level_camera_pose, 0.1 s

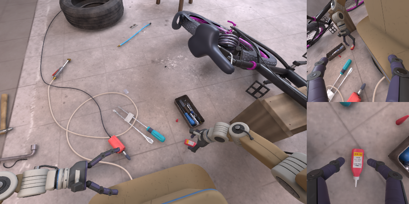R 213 804 215, -30 95 10, 36 1 93, 48, tips 0 -37 146, 0 28 146. L -139 585 48, 89 42 17, -2 40 -92, 126, tips 0 75 146, 0 -74 147. Camera 852, 0 86 50, 100 0 0
R553701304470595510536501593048t500500500i500500500 L465646262589542517498540408126t500500500i500500500

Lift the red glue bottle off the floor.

R553703304473596510535500594047t500504500i500504501
